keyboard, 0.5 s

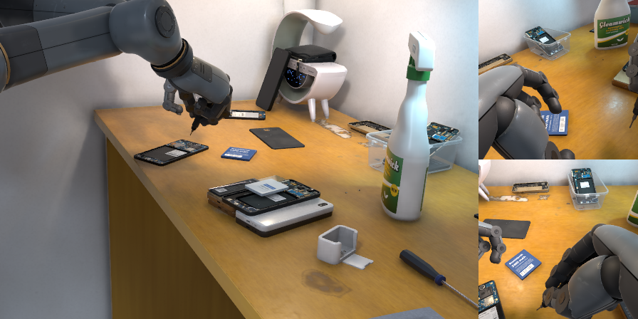R -56 264 1005, -16 81 56, 99 10 14, 0, tips 20 39 123, 24 52 123, 6 56 125, -14 43 56. L -68 290 1114, 14 88 -45, -99 10 -11, 27, tips 17 -13 112, 26 -70 109, 6 -44 75, -13 -40 67. Base. Camera 377, 1 32 95, 100 -4 0

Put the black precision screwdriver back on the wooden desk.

R> d2 f2 w19 i6 q4 l2 L> a2 r17 s2 k10 q15 j5 x12 thumb 0 -7 0 index -1 1 0
